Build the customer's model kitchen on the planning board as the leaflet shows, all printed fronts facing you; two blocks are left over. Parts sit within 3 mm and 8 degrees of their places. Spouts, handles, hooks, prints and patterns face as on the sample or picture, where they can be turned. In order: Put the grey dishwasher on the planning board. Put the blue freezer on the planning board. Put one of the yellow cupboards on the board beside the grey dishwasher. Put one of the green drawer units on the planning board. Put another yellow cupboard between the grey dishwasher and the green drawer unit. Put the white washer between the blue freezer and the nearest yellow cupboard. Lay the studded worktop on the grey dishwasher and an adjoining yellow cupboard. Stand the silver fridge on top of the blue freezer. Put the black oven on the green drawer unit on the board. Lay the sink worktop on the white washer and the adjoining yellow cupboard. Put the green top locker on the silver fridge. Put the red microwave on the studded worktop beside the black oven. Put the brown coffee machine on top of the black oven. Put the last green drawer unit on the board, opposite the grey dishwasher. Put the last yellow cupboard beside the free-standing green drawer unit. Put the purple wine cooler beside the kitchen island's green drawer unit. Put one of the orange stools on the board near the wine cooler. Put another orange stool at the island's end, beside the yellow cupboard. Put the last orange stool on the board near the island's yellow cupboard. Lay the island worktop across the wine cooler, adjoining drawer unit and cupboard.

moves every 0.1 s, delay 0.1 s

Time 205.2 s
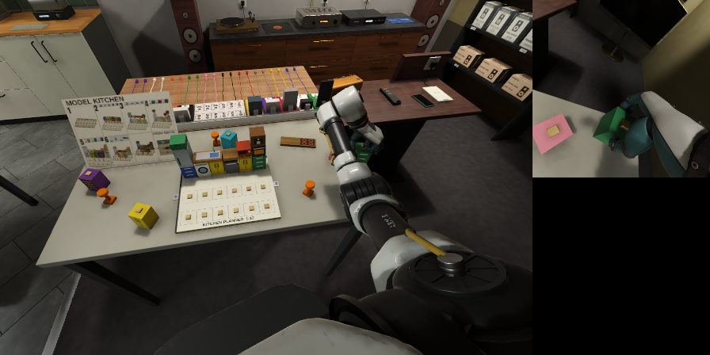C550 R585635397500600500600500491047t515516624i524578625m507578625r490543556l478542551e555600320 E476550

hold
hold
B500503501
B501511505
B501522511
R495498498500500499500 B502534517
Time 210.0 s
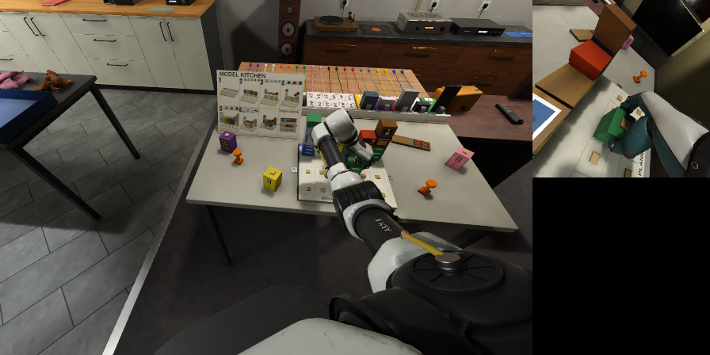C550 R583653396500600499600500491050t516514624i524579625m507579625r490543556l478542551e551603318 E476550

R499487499t500491500i500509500m500509500r500500503l500498504
R499477499t499494500i500506500m500505500r500499504l500499503
R498471499i500502500r500498507l501498506
R492472498500497500500t499500500r500499504l501500503
R483480497500493500500t500501500r500500504l500500503
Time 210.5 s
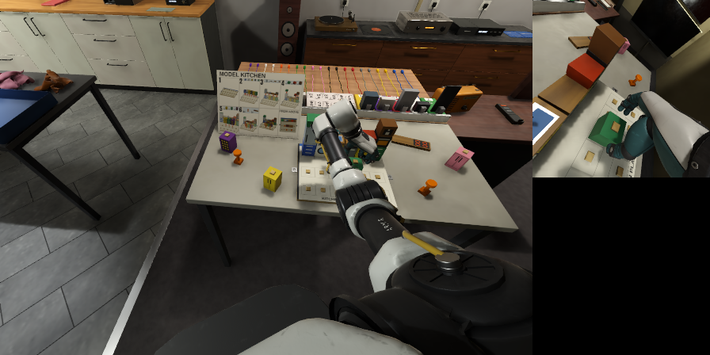C550 R583643396500600499600500491065t515507624i524587626m507587625r490541561l478540556e553603318 E476550

R471491495500488500500r500500502l500500502
R461498494500484500500r500500502
R453502492500481500500r500500502
R447502492500479500500r500500502l501500501
R445503492500478501500r500499501
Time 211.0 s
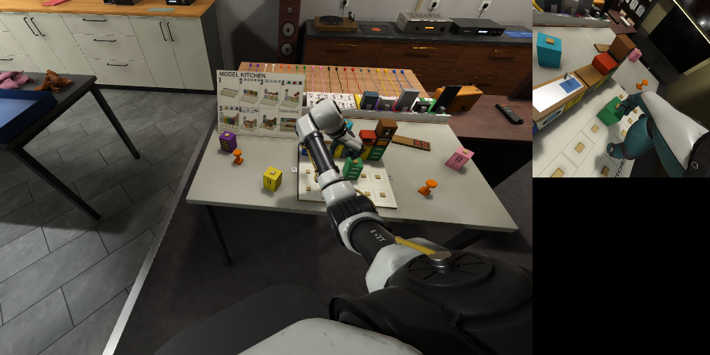C550 R565639393500600499599500517064t515508624i524586626m507586625r490541565l478540558e549610312 E476550

R445503492500477501500r500499501
R446504492501477500500l500499501
R445504491501477500500
R445504491500477500500
R446503492500478501500
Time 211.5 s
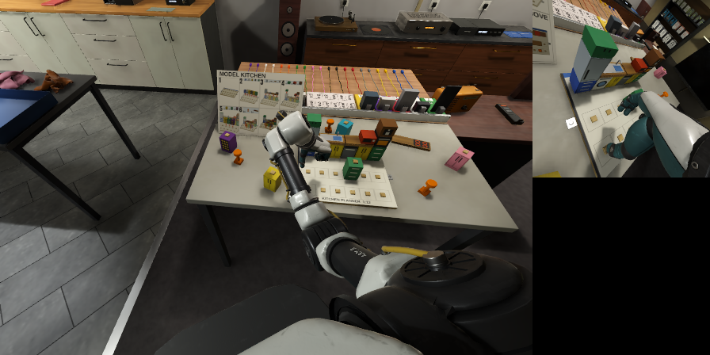C550 R535641389500600500582500558064t515508624i524586626m507586625r490540566l479539560e532619300 E476550

R446503492500478501500
R447503492501478500500
R453503492501480500500
R459503493500483500500
R471503495500488501500
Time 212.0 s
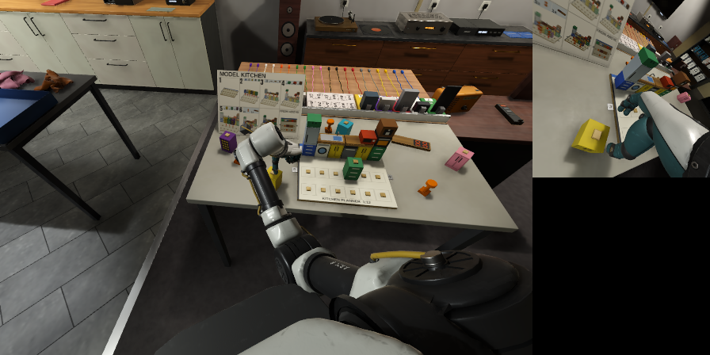C550 R511642385500600500556500583064t515508624i524586626m507586625r490540566l479539560e518621292 E476550

R482502497500492501500
R492501498
hold
hold
hold
R499507499501499499500
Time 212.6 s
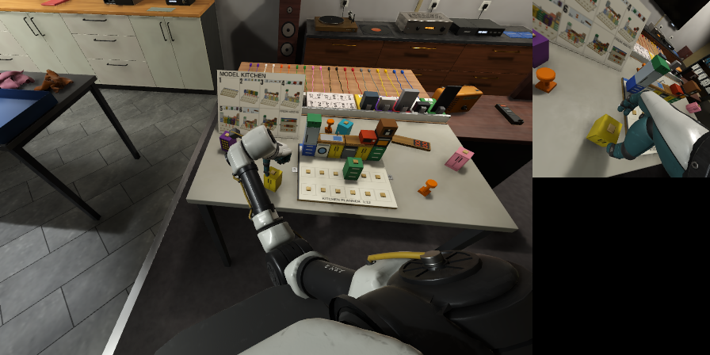C550 R506642384500600500550500586064t515508624i524586626m507586625r490540566l479539560e515621290 E476550

R499514499
R499522499500499500500
R500525499
R500525499
R500521499t500504500i500496500m500495500
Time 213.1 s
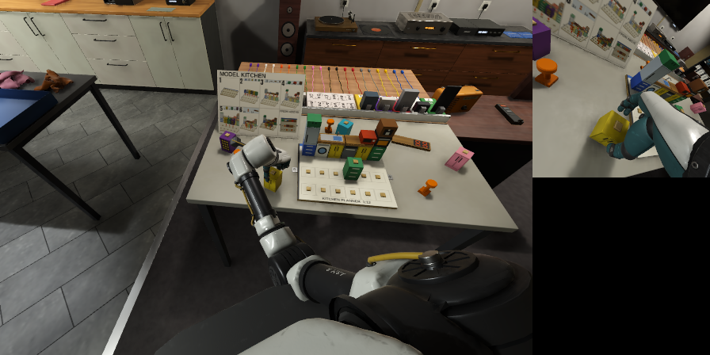C550 R506651384500600500549500587064t515508624i524586626m507586625r490540566l479539560e517622288 E476550

R499514499t500508500i499497500m500496500r500500499l500500499
R499507499t500504500i500497500m500496500r500501500l501500500
Rt500510499i499495499m500495499r500500499l500501499
Rt500499500i500499500m500499500r500500501l500501500
Rt500504500i500495500m500495500
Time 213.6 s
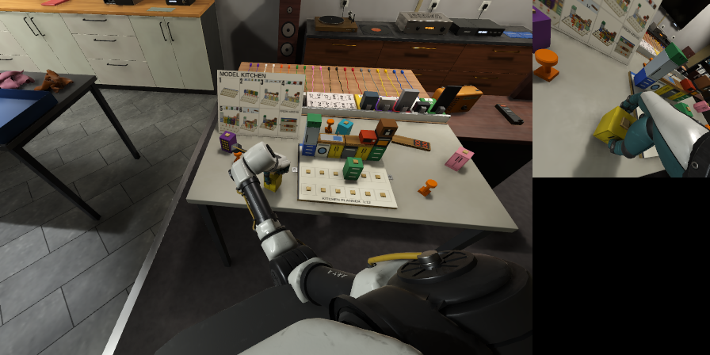C550 R506656384500600500549500587050t515516624i523580625m507580625r490540566l479539559e517623287 E476550

Rt500504500i500497500m500498500r499500500
Rt501518497i499491499m499492498r500500497l501500498
Rt502530493i499487498m499487497
Rt503532491i499484497m499485496r500500497l501500497
Rt503533491i499482497m500483496r500500497
Rr500500497l500500498
Rr500500497l500500498
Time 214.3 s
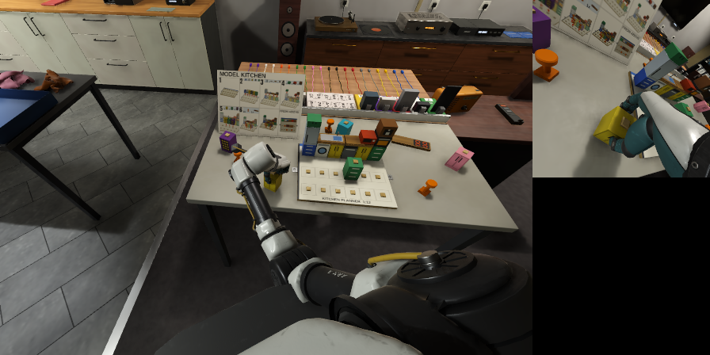C550 R506656384500600500549500587045t515518624i524578625m506578625r490540562l479540556e517623287 E476550

Rr500500497l500500498
hold
R500497499r500501497l500501498
R502491500500499500500
R509480501500498500500
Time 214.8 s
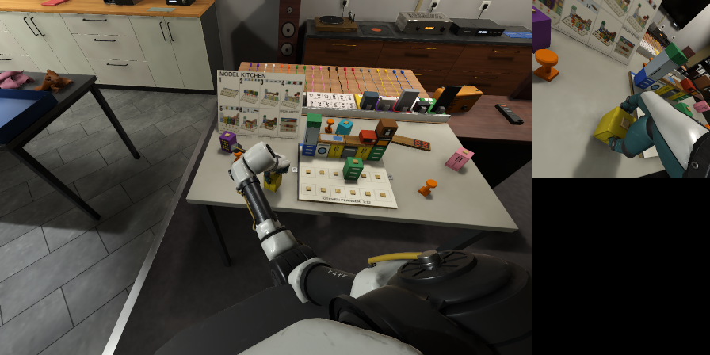C550 R506655384500600500549500587045t515518624i524578625m507578625r490540558l478540553e518623287 E476550

R518467503500497500500t503533490r500501499l500501498
R528459505500495500500
R536457506500493500500
R541461507500492500500r499501499
R544464507500492500500
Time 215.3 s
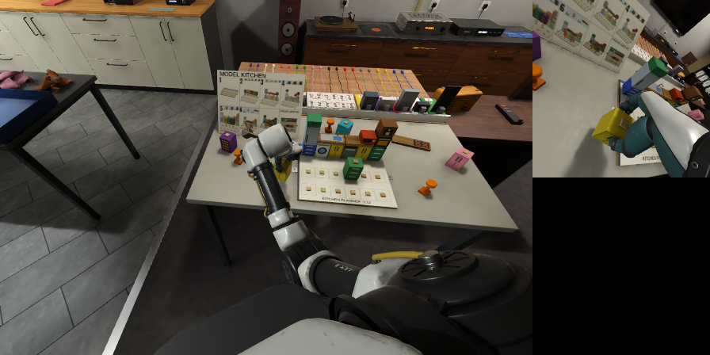C550 R516640386500600500543500590045t515518624i524578625m507578625r490541557l478542551e526623293 E476550

R548471508500491499500
R552481509500490499500
R555491510500490500500
R557496510501490500500
R556499509501490500500
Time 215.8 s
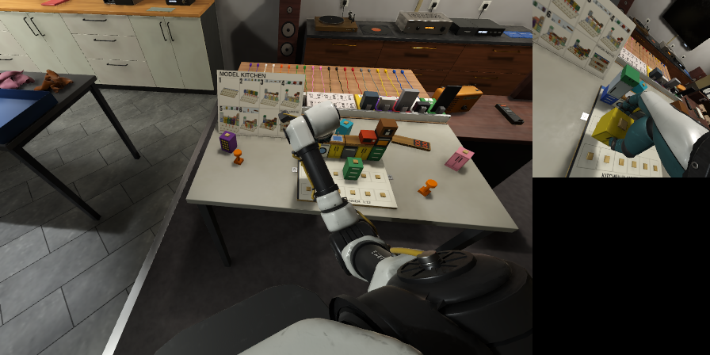C550 R541627392500600500528500596045t515518624i524578625m507578625r490542556l478542551e555618300 E476550

R552500509500490500500
R545501508500491501500
R536505507500493501500
R523508504500496500500
R511510502
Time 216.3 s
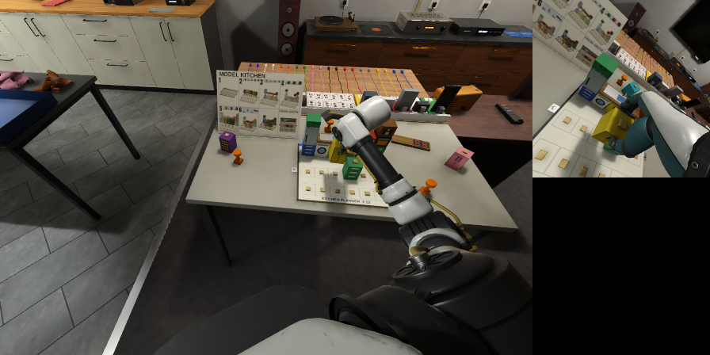C550 R566628397499600500512500599045t515518624i524578625m507578625r490542556l478542551e586604299 E476550

R502508501
R499505500501500500500
hold
hold
hold
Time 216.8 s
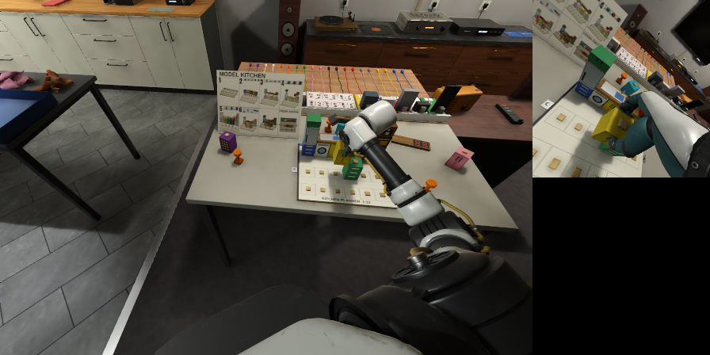C550 R569631398500600501510499599045t515518624i524578625m507578625r490542556l478542551e589602297 E476550

R499502500500499499500
R499507500
R499517500501499499500
R499526499
R499531499
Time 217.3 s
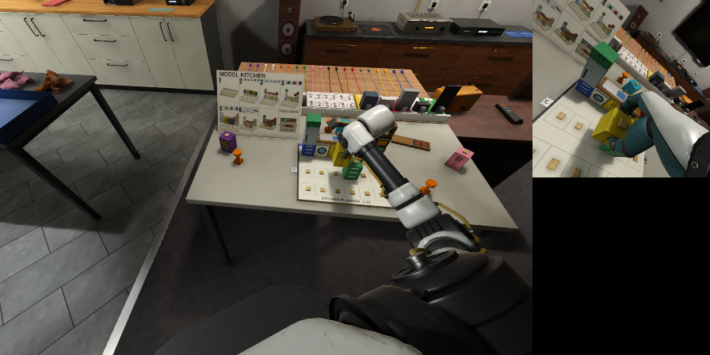C550 R569637398501600501509499600045t515518624i524578625m507578625r490542556l478542551e587605296 E476550

R499530500
R499526500
R499521500
R499515499
R499510499
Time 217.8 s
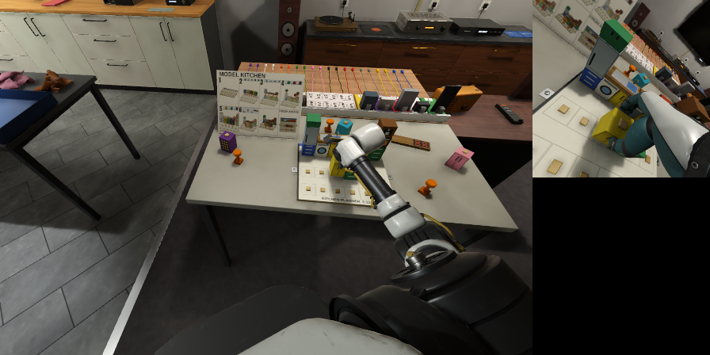C550 R569648398501600501509499600045t515518624i524578625m507578625r490542556l478542551e583610294 E476550

R499507500
R499507500
hold
hold
Rt502525494i499487498m499488497r500501500
R499501500t500509499i500496500m500496499
